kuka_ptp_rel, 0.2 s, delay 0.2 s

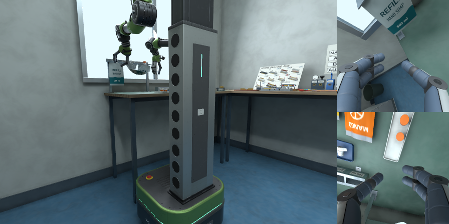R joints -25 -3 100 -43 -96 -91, 448 -140 988, 5 -3 -100, -36 93 -5, 35, tips 0 -27 145, 12 26 147, -12 25 146. L joints -5 -20 121 18 -80 44, 464 182 1046, 73 15 -66, -39 -70 -59, 32, tips 0 25 146, 12 -24 147, -12 -24 147. Torso joints 836. Base. Camera -779 665 864, 79 -59 -15, -60 -80 -1

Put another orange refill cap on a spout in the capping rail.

R: PTP_REL {A1 -0.66, A2 -2.24, A3 -2.51, A4 0.95, A5 4.83, A6 1.09}
R: GRIP(35.1)
L: GRIP(31.3)
